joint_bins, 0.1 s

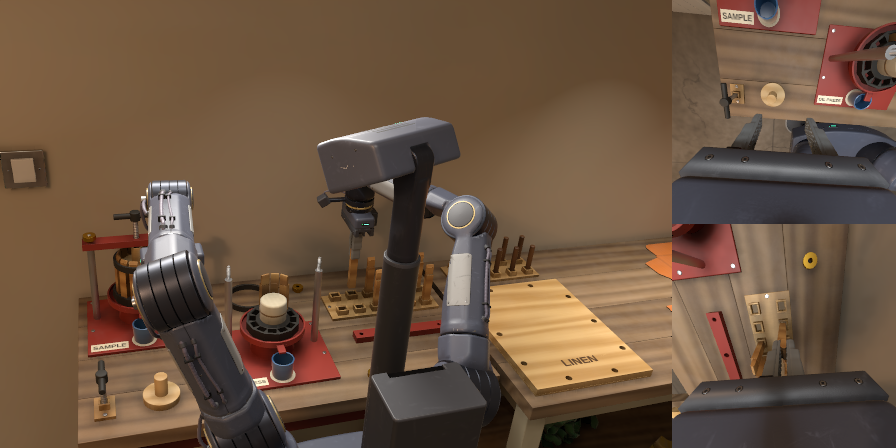R joints 4 44 32 58 -40 91 -64, 581 -171 138, 0 0 -100, 100 -2 0, 7. L joints 6 -7 10 101 -19 88 5, 331 284 212, 0 0 -100, -1 -100 0, 62. Torso joints 430. Base. Camera -809 387 988, 83 -30 -46, -31 -95 7

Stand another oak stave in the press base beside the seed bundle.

119 124 124 127 132 132 159 0 128 128 128 128 128 128 128 143 128 128 128 128
